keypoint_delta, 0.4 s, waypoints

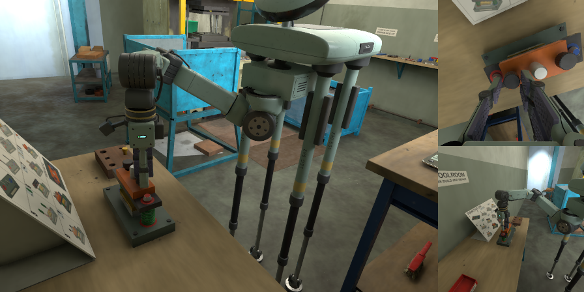R -151 380 581, 0 100 0, -26 0 97, 32. Base. Camera 523, 3 44 90, 100 -7 0

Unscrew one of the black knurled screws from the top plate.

R494500499452500511547500489 B500500500
